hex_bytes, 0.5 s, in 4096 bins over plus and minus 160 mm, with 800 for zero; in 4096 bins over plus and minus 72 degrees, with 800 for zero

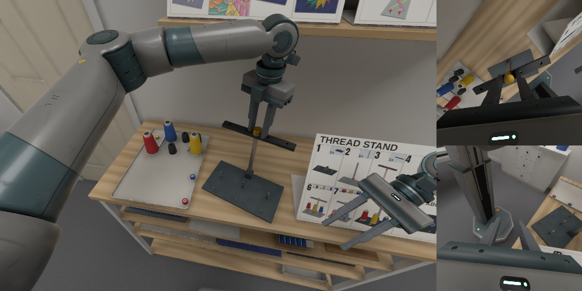R 294 480 166, -72 64 -28, -36 0 93, 49. L 123 371 435, 0 100 0, 70 0 -72, 38. Base. Head 6 45. Camera 626, 0 71 70, 100 0 0

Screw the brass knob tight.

8008008008008008009E78038028048017FE807D5D800800800800800
